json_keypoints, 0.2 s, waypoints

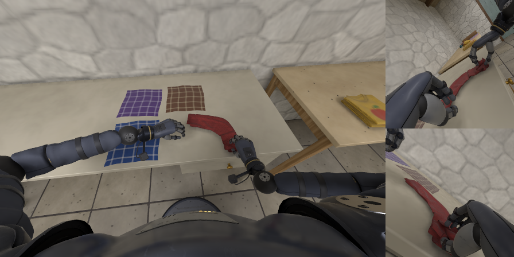R 395 -228 829, 56 5 -83, 83 7 56, 23, tips 15 28 124, 21 65 126, 4 67 125, -12 65 122, -28 67 110. L 445 23 878, 17 -50 -85, -29 80 -53, 8, tips 15 -35 124, 21 -58 125, 4 -58 125, -12 -59 122, -28 -61 109. Base. Head -5 55. Camera 122 -7 1394, 57 -5 -82, -9 -100 0
{"right": {"points": [328.5, -233.4, 928.2, 377.5, -229.4, 816.6, 413.1, -226.1, 840.6], "thumb": [15.0, 27.8, 123.7], "index": [21.2, 65.0, 125.5], "middle": [4.0, 66.8, 125.1], "ring": [-12.4, 65.0, 121.7], "little": [-27.7, 66.8, 109.6]}, "left": {"points": [424.3, 83.1, 979.8, 441.3, 34.1, 870.7, 449.3, 11.9, 885.5], "thumb": [14.9, -35.3, 124.0], "index": [20.8, -58.1, 125.2], "middle": [3.8, -58.3, 124.9], "ring": [-12.3, -58.7, 121.6], "little": [-27.8, -61.1, 109.2]}, "base": [0.0, 0.0, 0.000], "head": [-0.088, 0.959]}

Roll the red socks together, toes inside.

{"right": {"points": [323.2, -233.2, 928.5, 370.8, -230.2, 816.9, 401.8, -228.2, 836.2], "thumb": [14.9, 29.4, 123.9], "index": [21.2, 60.2, 125.6], "middle": [4.0, 61.9, 125.1], "ring": [-12.4, 60.6, 121.7], "little": [-27.7, 62.8, 109.5]}, "left": {"points": [424.7, 83.0, 979.4, 441.6, 34.0, 870.3, 449.6, 11.8, 885.1], "thumb": [14.8, -35.3, 124.0], "middle": [3.8, -58.4, 125.1], "little": [-27.8, -61.1, 109.3]}}
